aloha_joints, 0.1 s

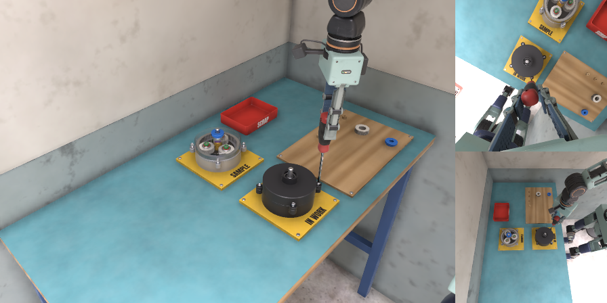R joints 10 11 17 112 -4 56 -37, 442 37 1095, 1 0 -100, 72 -70 0, 32. Torso joints 417. Base. Camera 83 720 1583, 56 -57 -60, -72 -70 -1
[0.179, 0.198, 0.299, 1.963, -0.066, 0.985, -0.650, 0.23, 0.417, 0.000, 0.000, 0.000]

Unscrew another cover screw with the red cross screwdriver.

[0.272, 0.207, 0.405, 1.964, -0.100, 0.991, -1.133, 0.00, 0.417, 0.000, 0.000, 0.000]
